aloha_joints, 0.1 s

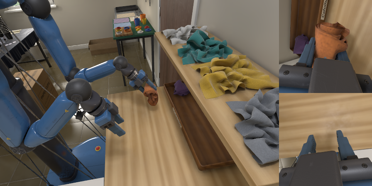R joints -1 -14 147 1 -108 -2, 378 -210 188, 42 2 -91, 5 -100 0, 50. L joints -19 0 113 0 -71 -73, 547 50 129, 63 -23 -74, -76 -4 -64, 44. Torso joints 682. Base. Camera 445 -589 668, 5 76 -65, 99 -13 -8
[-0.339, 0.005, 1.969, 0.005, -1.233, -1.272, 0.47, -0.012, -0.252, 2.559, 0.012, -1.879, -0.030, 0.53, 0.682, 0.000, 0.000, 0.000]

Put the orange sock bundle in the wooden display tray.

[-0.336, 0.012, 1.958, 0.008, -1.232, -1.274, 0.47, -0.012, -0.244, 2.550, 0.012, -1.880, -0.030, 0.53, 0.682, 0.006, 0.000, 0.002]
